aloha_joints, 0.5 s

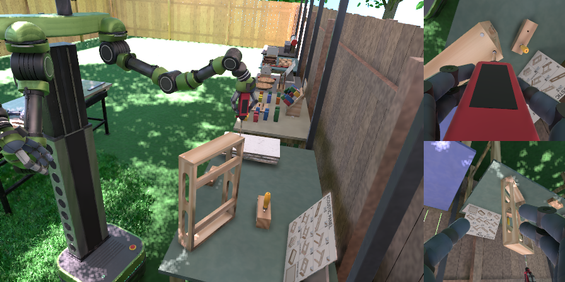R joints 53 26 129 38 -108 -153, 448 -476 1371, 40 42 -82, -77 63 -5, 55, tips 0 -37 145, 12 35 146, -12 36 147. L joints -1 70 52 -23 -89 -149, 811 245 1411, 1 -1 -100, 81 59 0, 35, tips 0 25 143, 12 -27 146, -12 -26 145. Torso joints 831. Base. Camera 1229 -900 1867, -39 80 -46, 88 47 6
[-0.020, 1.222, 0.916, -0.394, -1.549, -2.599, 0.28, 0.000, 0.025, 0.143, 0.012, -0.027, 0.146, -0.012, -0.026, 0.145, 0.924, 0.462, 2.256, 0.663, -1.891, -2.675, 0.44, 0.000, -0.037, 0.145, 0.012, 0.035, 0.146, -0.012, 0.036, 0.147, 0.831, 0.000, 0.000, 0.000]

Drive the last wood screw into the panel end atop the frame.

[-0.017, 1.200, 0.898, -0.384, -1.522, -2.606, 0.16, 0.000, -0.016, 0.121, 0.012, 0.009, 0.132, -0.012, 0.009, 0.131, 0.916, 0.466, 2.252, 0.656, -1.891, -2.674, 0.44, 0.000, -0.036, 0.145, 0.012, 0.035, 0.146, -0.012, 0.036, 0.147, 0.830, 0.000, 0.000, 0.000]
